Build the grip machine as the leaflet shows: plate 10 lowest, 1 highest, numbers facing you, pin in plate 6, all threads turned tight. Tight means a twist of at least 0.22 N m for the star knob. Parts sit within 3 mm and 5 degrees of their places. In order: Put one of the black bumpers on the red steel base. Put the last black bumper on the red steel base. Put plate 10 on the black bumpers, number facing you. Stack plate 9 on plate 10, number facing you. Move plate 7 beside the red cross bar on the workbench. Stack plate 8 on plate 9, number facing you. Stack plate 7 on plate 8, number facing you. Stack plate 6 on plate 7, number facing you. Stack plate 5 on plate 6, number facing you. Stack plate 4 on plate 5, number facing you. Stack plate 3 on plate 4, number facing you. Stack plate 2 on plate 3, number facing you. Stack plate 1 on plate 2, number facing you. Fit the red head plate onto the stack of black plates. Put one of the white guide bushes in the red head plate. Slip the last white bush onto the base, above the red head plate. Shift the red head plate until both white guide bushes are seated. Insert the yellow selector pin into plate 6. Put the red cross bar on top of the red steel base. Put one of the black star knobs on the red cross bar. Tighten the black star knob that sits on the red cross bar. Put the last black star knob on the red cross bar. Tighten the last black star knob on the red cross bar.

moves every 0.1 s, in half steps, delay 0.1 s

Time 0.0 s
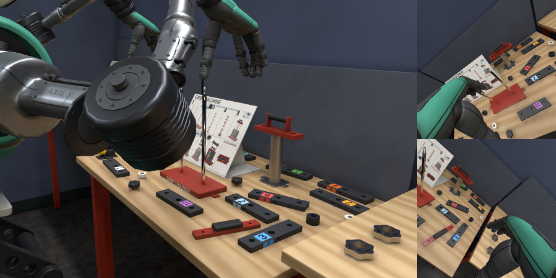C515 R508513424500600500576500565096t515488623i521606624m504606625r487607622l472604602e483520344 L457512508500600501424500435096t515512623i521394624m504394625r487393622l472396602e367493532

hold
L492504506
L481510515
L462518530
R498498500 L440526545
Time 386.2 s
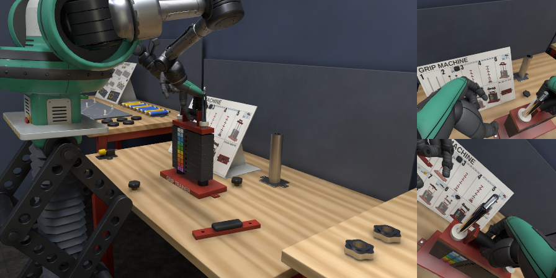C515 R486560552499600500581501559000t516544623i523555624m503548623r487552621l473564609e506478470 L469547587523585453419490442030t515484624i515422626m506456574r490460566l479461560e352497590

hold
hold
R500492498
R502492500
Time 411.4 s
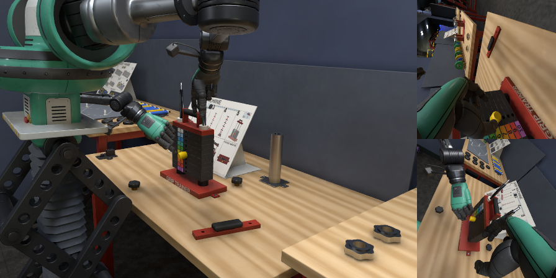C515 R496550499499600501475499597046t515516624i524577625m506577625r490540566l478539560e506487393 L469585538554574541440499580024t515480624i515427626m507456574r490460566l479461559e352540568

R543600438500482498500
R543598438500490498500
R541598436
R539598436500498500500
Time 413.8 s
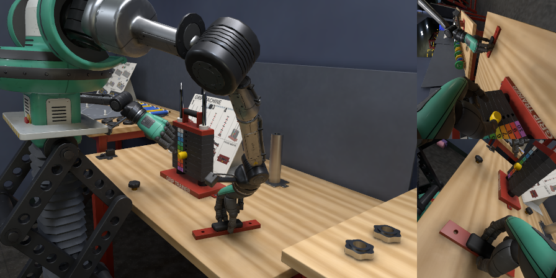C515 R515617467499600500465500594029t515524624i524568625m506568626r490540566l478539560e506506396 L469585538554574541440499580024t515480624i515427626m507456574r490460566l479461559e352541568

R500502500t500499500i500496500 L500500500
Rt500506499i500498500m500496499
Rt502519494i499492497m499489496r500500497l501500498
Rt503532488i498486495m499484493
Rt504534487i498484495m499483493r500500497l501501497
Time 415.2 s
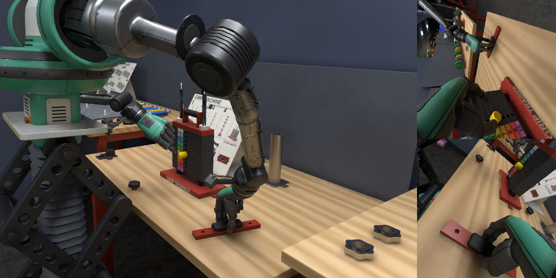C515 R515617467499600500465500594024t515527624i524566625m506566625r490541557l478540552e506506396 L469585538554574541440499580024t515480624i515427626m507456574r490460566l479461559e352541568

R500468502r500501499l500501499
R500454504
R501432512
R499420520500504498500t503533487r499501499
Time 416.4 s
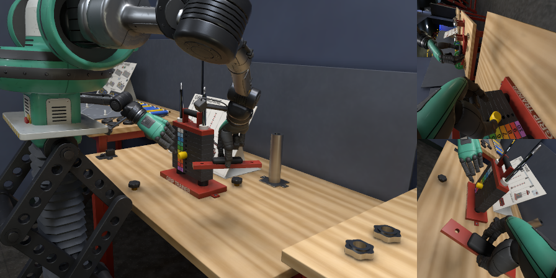C515 R513571487500600500492500600024t515527624i524566625m505566625r489543556l478542551e502492387 L469585538554574541440499580024t515480624i515427626m507456574r490460566l479461559e352541568

R486396565500536500500e522468529
R480396565502538500500
R474398566502540500500
R468398566500540500500
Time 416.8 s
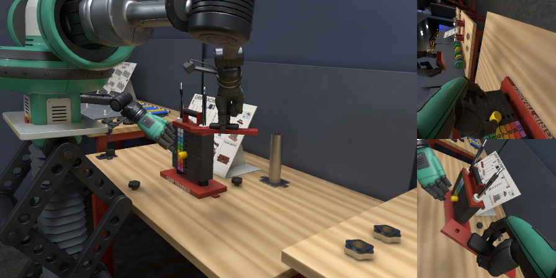C515 R510551500500600500518500598024t515527624i524566625m505566625r489543556l478542551e507486395 L469585538554574541440499580024t515480624i515427626m507456574r490460566l479461559e352541568

R462400568500542500500t502533487
R458408572502544500500
R454420579502546500500e526438613
R455432585500548500500e517434631
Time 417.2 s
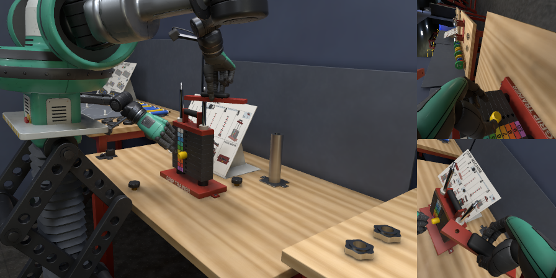C515 R502532515500600500547500589024t515527624i524566625m505566625r489543556l478542551e514475414 L469585538554574541440499580024t515480624i515427626m507456574r490460566l479461559e352541568

R459448590500546500500e504440640
R463466590500544500500e492456639
R472482582502538500500e484472619
R480494569502530500500e481484597
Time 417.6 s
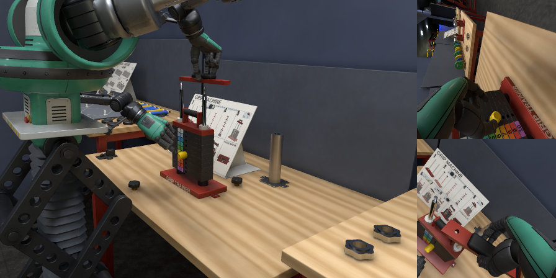C515 R494523533500600499573501569024t515527624i524566625m505566625r489543556l478542551e513466441 L469585538554574541440499580024t515480624i515427626m507456574r490460566l479461559e352541568

R489500549500520500500e484492569
R496502532500512500500e488496543
R499500516
hold
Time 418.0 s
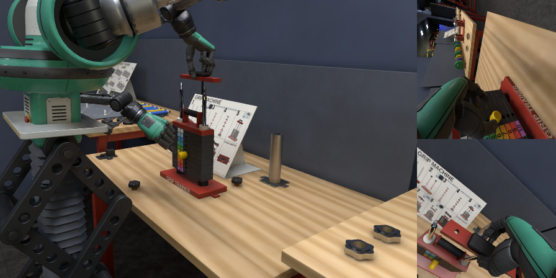C515 R493524543499600499581501558024t515527624i524566625m505566625r489543556l478542551e511465452 L469585538554574541440499580024t515480624i515427626m507456574r490460566l479461559e352541568

hold
hold
R496498504
R491502513
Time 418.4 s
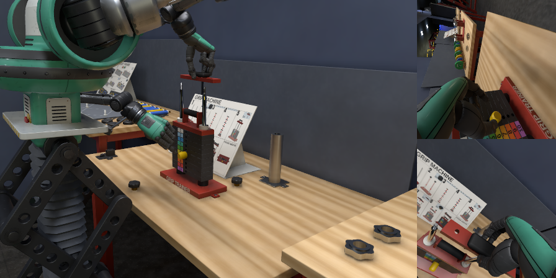C515 R493524543499600500581501558024t515527624i524566625m505566625r489543556l478542551e510465453 L469585538554574541440499580024t515480624i515427626m507456574r490460566l479461559e352540568

R481504525500500498500
R476506533
R476508533
R479510527
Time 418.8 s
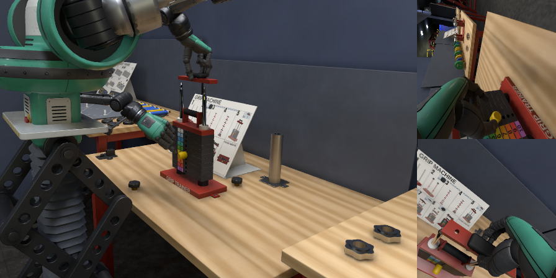C515 R489526549500600499581500558024t514527624i524566625m505566625r489543556l478542551e508466460 L469585538554574541440499580024t515480624i515427626m507456574r490460566l479461559e352540568

R487510517
R494510506
R498508500
R500506498
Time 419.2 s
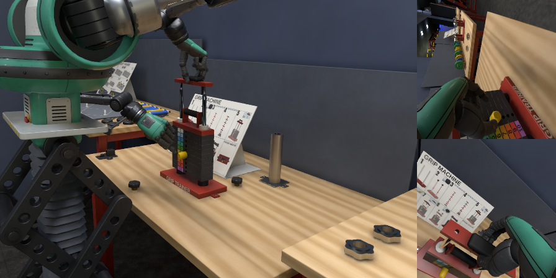C515 R487529552500600499581500558024t514527624i524566625m505566625r489543556l478542551e507467463 L469585538554574541440499580024t515480624i515427626m507456574r490460566l479461559e352540568

R500504500
R500502500
hold
hold
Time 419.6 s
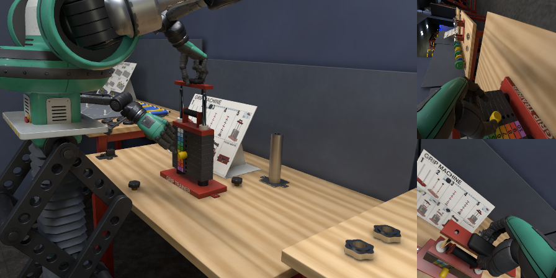C515 R487530552500600499581500559024t514527624i524566625m505566625r489543556l478542551e507468463 L469585538554574541440499580024t515480624i515427626m507456574r490460566l479461559e352540568

hold
R500500498
R498506498
R498512498e498498502
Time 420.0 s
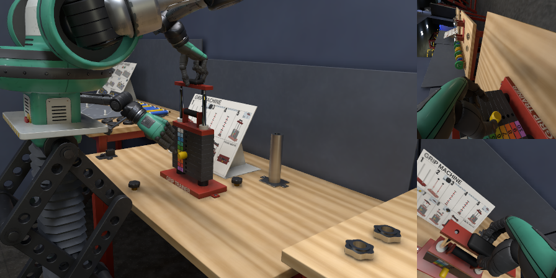C515 R487531552500600500581500558024t514527624i524566625m505566625r489543556l478542551e508468463 L469585538554574541440499580024t515480624i515427626m507456574r490460566l479461559e352540568

R498518500t502526491i498487496m500487495
R500514500t501509498i499496499m500495499
R500508500t500499500i500501500m500501500
Rt500499500m500501500
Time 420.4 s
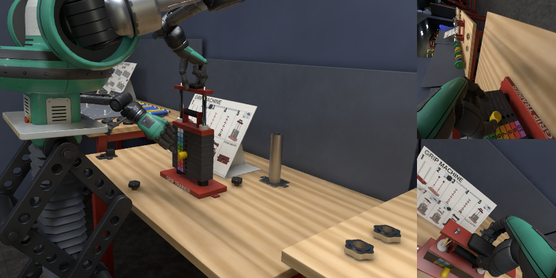C515 R487534552501600500581500558026t514525624i523567625m506567626r489543556l478542551e507469464 L469585538554574541440499580024t515480624i515427626m507456574r490460566l479461559e352541568

Rt500499500i500502500m500502500
Rt500499500i500502500m500502500
Rt500494500i500506500m500505500r500499501l500499501
Rt501491499i500508500m500508499r501497503l500500503
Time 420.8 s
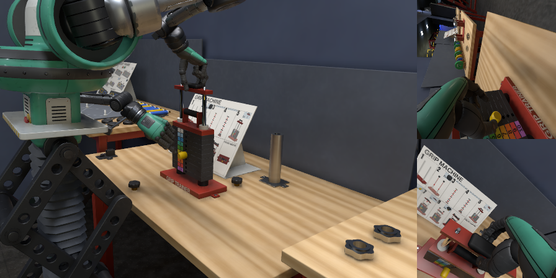C515 R487534552500600500581500558033t514523624i524570625m506570626r490542556l478541551e507469464 L469585538554574541440499580024t515480624i515427626m507456574r490460566l479461559e352541568

Rt501493500i500506500r500498506l500499504
Rt501498500l502497504
Rr500500503l501498504
Rt500501500m501500500r500500502l501499504
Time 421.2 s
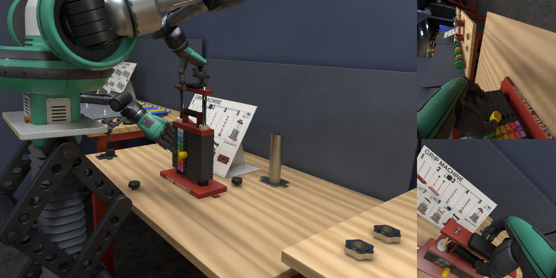C515 R487534552500600500581500558045t515517624i524576625m506577625r490540562l479539556e507469464 L469585538554574541440499580024t515480624i515427626m507456574r490460566l479461559e352541568

Rr500500502
Rr500500502
R500490500r500500502
R500476500r500500502
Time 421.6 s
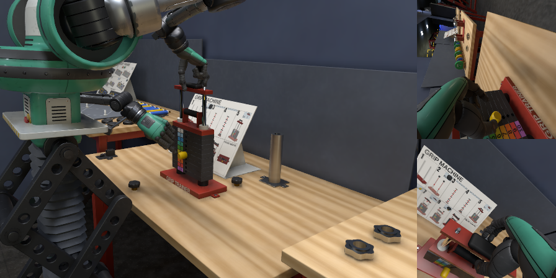C515 R487534552500600499581500558044t515517624i524576625m507576625r490540564l479539559e507469464 L469585538554574541440499580024t515480624i515427626m507456574r490460566l479461559e352541568

R500460500
R500452498
R500456498498500500500
R500468500
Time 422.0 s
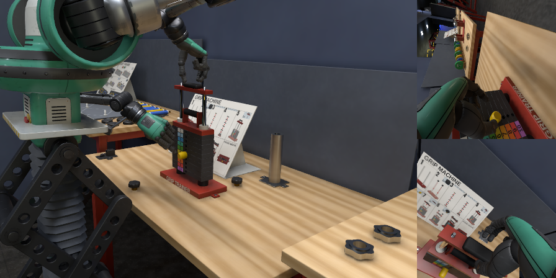C515 R487525552500600499581500558044t515517624i524576625m507576625r490540566l479539559e507466462 L469585538554574541440499580024t515480624i515427626m507456574r490460566l479461559e352541568

hold
R500496500
hold
hold
R510486491500492500500 L488504501494496506500t501505500i500494500
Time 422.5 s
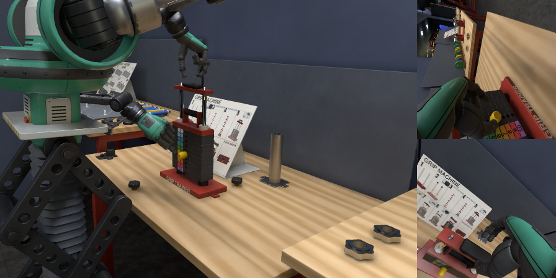C515 R487523552500600499581500559044t515517624i524576625m507576625r490540566l479539559e507465462 L469585538554574541440499580024t515480624i515427626m507456574r490460566l479461559e352541568

R523472481500484500500e514490459 L474512501487490515500t501509500i500490500
R544460462502470500500e526490420 L452522505477480525500t500508500
R561458443502456502500 L436530507470472532500
R574474422500448502500 L426534508462468536500
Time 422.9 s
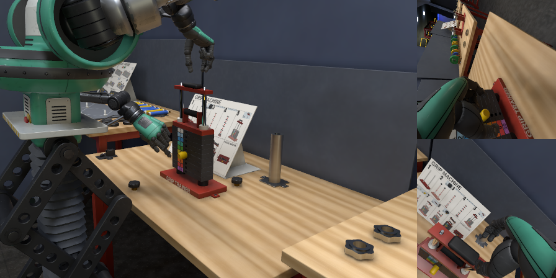C515 R495516545500600500567500574044t515517624i524576625m507576625r490540566l479539559e512464447 L459590539536587534431501572038t515489624i515417626m507456574r490460566l479461559e348537569

R579500412500446502500 L422538510458466536500t500501500
R579524410500448500500 L423538512456466534500e467458514
R577540412500450500500 L427538514458470530500e469454516
R575554414498456500500 L443528511467476522500
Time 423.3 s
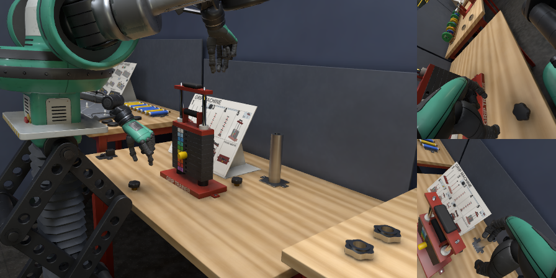C515 R511520526500600500535500594044t515517624i524576625m507576625r490540566l479539559e515475419 L442598540507599510416501554039t515490624i515417626m507456574r490460566l479461559e341528572

R574560416498464500500 L462518508479484513500
R570568418498476500500e478536423 L480510503488492509500
R566574420500484502500
R558576425
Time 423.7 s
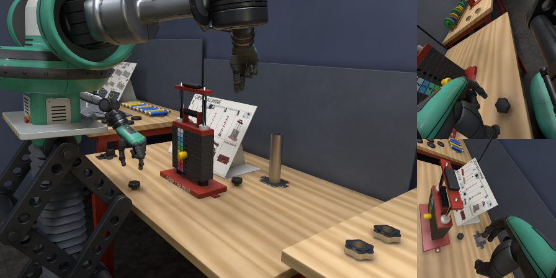C515 R525533509500600501517500599044t515517624i524576625m507576625r490540566l479539559e511484402 L437601541500600499412500547039t515490624i515417626m507456574r490460566l479461559e340524574

R548576431498498500500
R533558450
R520540467
R509520483
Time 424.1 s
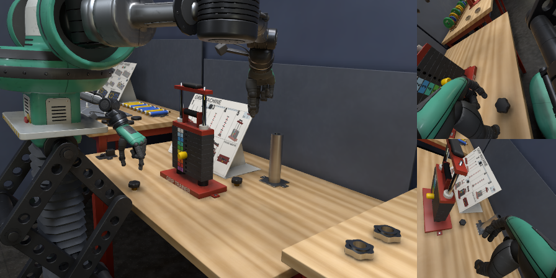C515 R533546498499600500516500599044t515517624i524576625m507576625r490540566l479539559e507489394 L437601541500600500412500547039t515490624i515417626m507456574r490460566l479461559e340525574

hold
hold
hold
hold
L504510494
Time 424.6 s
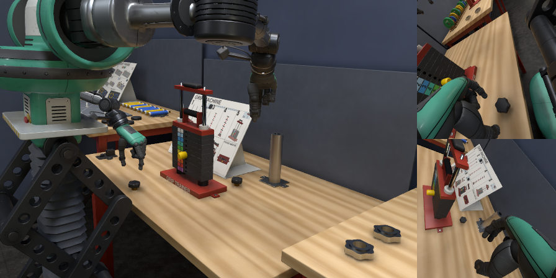C515 R533547497500600500516500599044t515517624i524576625m507576625r490540566l479539559e506489394 L437601541500600500412500547039t515490624i515417626m507456574r490460566l479461559e340525574

L507524488t500497500i500502500
L511538481i500503500
L511546477t500492500i500508500m500500498r500500498l500500499
L507546482t500499500i500501500m500501500r500501500l500500501
